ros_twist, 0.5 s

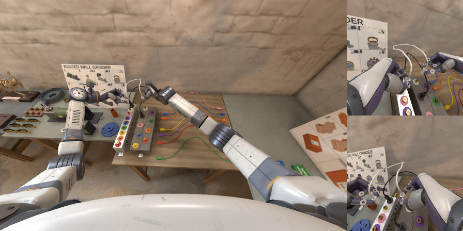R 664 190 158, 2 77 -64, 100 -3 0, 3, tips 15 34 124, 16 58 126, 7 45 63, -10 43 56, -22 42 51. L 636 295 163, -3 -76 -65, -100 4 0, 2, tips 17 -35 124, 16 -59 125, 7 -45 63, -11 -43 56, -22 -41 51. Base. Head 0 52. Camera 126 1 655, 62 0 -78, 0 -100 0

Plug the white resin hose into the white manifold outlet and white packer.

right_twist: {linear: {x: -0.001, y: 0.002, z: -0.075}, angular: {x: 0.00, y: 0.00, z: 0.00}}
right_gripper: {position: 0.000}
right_thumb: {thumb_x: -0.002, thumb_y: -0.020, thumb_z: 0.008}
right_index: {index_x: -0.002, index_y: 0.016, index_z: 0.008}
right_middle: {middle_x: 0.000, middle_y: 0.000, middle_z: 0.000}
right_ring: {ring_x: 0.000, ring_y: 0.000, ring_z: 0.000}
right_little: {little_x: 0.000, little_y: 0.000, little_z: 0.000}
left_twist: {linear: {x: 0.001, y: 0.000, z: -0.054}, angular: {x: 0.00, y: 0.00, z: 0.00}}
left_gripper: {position: 0.000}
left_thumb: {thumb_x: 0.000, thumb_y: 0.000, thumb_z: 0.000}
left_index: {index_x: 0.000, index_y: 0.000, index_z: 0.000}
left_middle: {middle_x: 0.000, middle_y: 0.000, middle_z: 0.000}
left_ring: {ring_x: 0.000, ring_y: 0.000, ring_z: 0.000}
left_little: {little_x: 0.000, little_y: 0.000, little_z: 0.000}
cmd_vel: {linear: {x: 0.000, y: 0.000}, angular: {z: 0.000}}
head: {pan: 0.00, tilt: 0.00}
